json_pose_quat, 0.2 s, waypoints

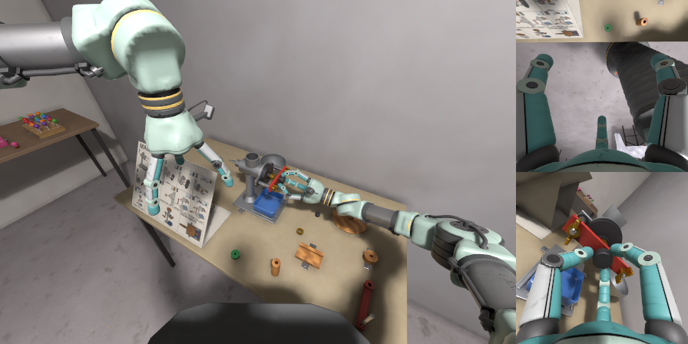R 650 -92 968, 50 86 -1, 83 -48 28, 32, tips 0 -24 146, 23 9 147, -17 16 146. L 398 147 1200, 0 0 -100, 0 -100 0, 142, tips 0 82 147, 71 -41 147, -71 -41 147. Base. Camera 111 1 1468, 76 1 -65, 1 -100 0
{"right": {"position": [0.650, -0.092, 0.968], "rotation": [0.262, -0.559, -0.438, -0.654], "gripper": 0.032, "thumb": [0.000, -0.024, 0.146], "index": [0.023, 0.009, 0.147], "middle": [-0.017, 0.016, 0.146]}, "left": {"position": [0.398, 0.147, 1.200], "rotation": [0.000, -1.000, 0.000, 0.001], "gripper": 0.142, "thumb": [0.000, 0.082, 0.147], "index": [0.071, -0.041, 0.147], "middle": [-0.071, -0.041, 0.147]}, "base": [0.000, 0.000, 0.000]}

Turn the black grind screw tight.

{"right": {"gripper": 0.036, "thumb": [0.000, -0.026, 0.146], "index": [0.024, 0.011, 0.147], "middle": [-0.022, 0.015, 0.146]}}
